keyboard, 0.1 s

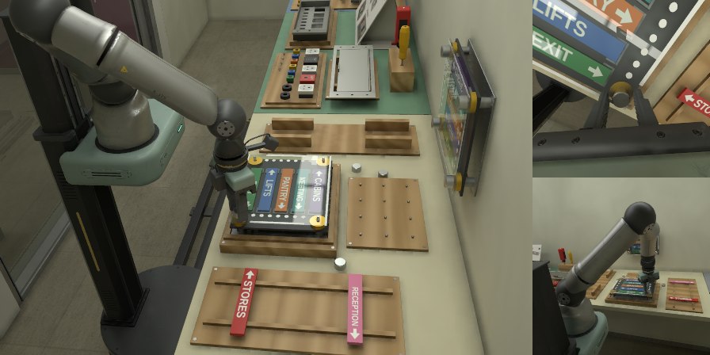R -110 709 862, 0 100 0, 47 0 -88, 34. Base. Camera 786, -4 59 81, 100 7 0

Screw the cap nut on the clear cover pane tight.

> s1 q11
